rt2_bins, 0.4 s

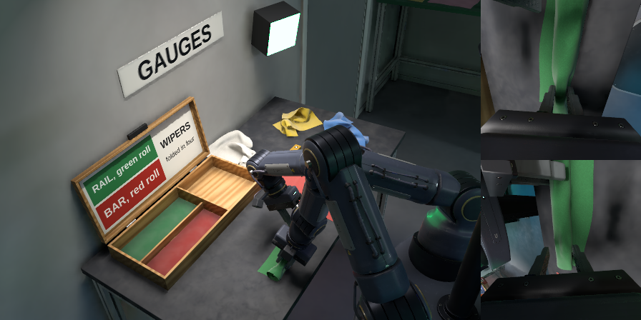R 453 -57 56, -56 -4 -83, 82 7 -56, 43. L 418 68 27, 33 4 -94, -94 -8 -33, 21. Base. Camera -66 760 1068, 53 -59 -62, -78 -63 -7

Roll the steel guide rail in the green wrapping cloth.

0 125 129 131 132 79 127 155 133 128 127 123 179 128 222 128 128 128
